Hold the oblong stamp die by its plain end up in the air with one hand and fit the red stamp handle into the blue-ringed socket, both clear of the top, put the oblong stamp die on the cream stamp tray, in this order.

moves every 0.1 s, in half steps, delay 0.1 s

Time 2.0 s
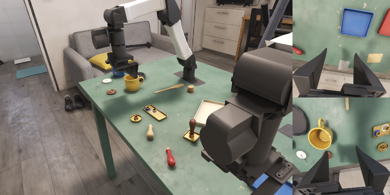C531 R480582446503600501550500413075 L554586317502600502550501413075

hold
R500500500498500499500 L497500508502504501500
R500500497494500498497 L490498520500508503500
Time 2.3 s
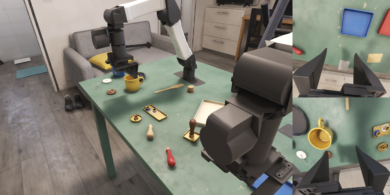C531 R480582446503600500550499413072 L553586318501600502548501412075

R502498491487500497500 L478496541501518508500
R501498488479500494497 L464494566501528511500
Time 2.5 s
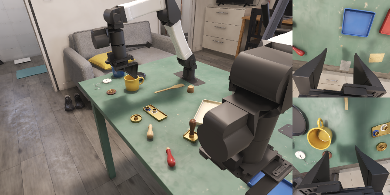C531 R480582445504600497550496413072 L552586321499600502545502411075

R502498484473498492500 L455492581503534515500
R501496483469498491497 L453490585503536515500
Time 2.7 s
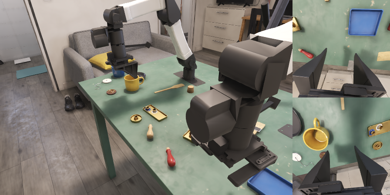C531 R480582443508599486550484415066 L546585331493600504531506405075

R502494481468498493500 L454490586503538515500
R502494481468500493497 L453490587503538515500
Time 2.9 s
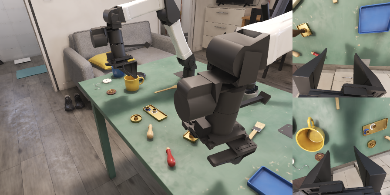C531 R480582441511596475549473417063 L541585340489599506518508402075

R502494481466500492500 L452488589502538517500
R501496483466498492497 L450488588504538518500
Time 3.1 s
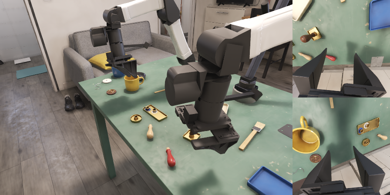C531 R481582440514593467549465420063 L537584346486599508508509401075

R501494483466498492500 L451490591504540518500
R502494481468498493497 L451494591502540517500
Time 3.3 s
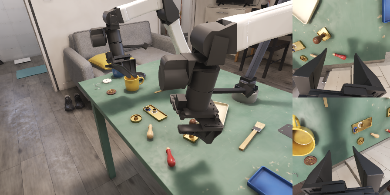C531 R481581438517588456548454425060 L532583355481598511494510401075

R502494481468500493500 L451504591503540515500
R502496481467500490497 L452516589503538515500
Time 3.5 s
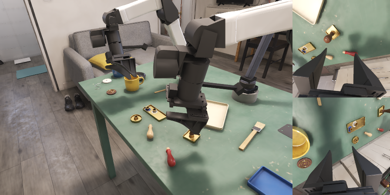C531 R481581435520581445546442432054 L526583366476596516477510403075

R502496481467498490500 L453524590503538515500
R502496481466498492497 L453528590503538515500
